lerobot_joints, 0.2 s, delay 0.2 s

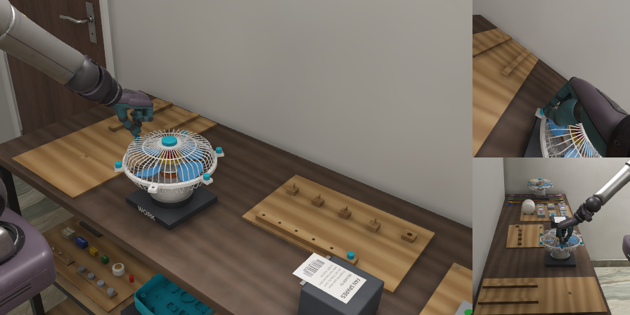R joints -12 6 1 124 -65 13 77, 498 80 163, 14 0 -99, 99 -5 14, 0, tips 15 40 124, 17 51 126, 7 44 69, -10 41 61, -22 40 55. Torso joints 636. Base. Camera -213 -782 751, 68 52 -52, 63 -78 3
{"j1.pos": -12.0, "j2.pos": 6.1, "j3.pos": 1.5, "j4.pos": 124.4, "j5.pos": -65.3, "j6.pos": 12.5, "j7.pos": 76.6, "grip.pos": 0, "thumb_x.pos": 15.0, "thumb_y.pos": 40.0, "thumb_z.pos": 124.2, "index_x.pos": 16.7, "index_y.pos": 51.2, "index_z.pos": 125.6, "middle_x.pos": 6.5, "middle_y.pos": 43.5, "middle_z.pos": 68.8, "ring_x.pos": -9.9, "ring_y.pos": 41.3, "ring_z.pos": 61.0, "little_x.pos": -21.7, "little_y.pos": 39.6, "little_z.pos": 55.3, "t1.pos": 635.6, "forward.pos": 0.0, "left.pos": 0.0, "turn_left.pos": 0.0}

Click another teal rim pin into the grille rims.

{"j1.pos": -16.3, "j2.pos": 10.0, "j3.pos": -2.7, "j4.pos": 125.6, "j5.pos": -85.0, "j6.pos": 11.5, "j7.pos": 96.9, "grip.pos": 0, "thumb_x.pos": 15.8, "thumb_y.pos": 51.7, "thumb_z.pos": 120.5, "index_x.pos": 19.0, "index_y.pos": 38.9, "index_z.pos": 120.8, "middle_x.pos": 6.5, "middle_y.pos": 43.5, "middle_z.pos": 68.6, "ring_x.pos": -9.9, "ring_y.pos": 41.3, "ring_z.pos": 59.9, "little_x.pos": -21.5, "little_y.pos": 39.8, "little_z.pos": 54.2, "t1.pos": 635.0, "forward.pos": 0.0, "left.pos": 0.0, "turn_left.pos": 0.0}
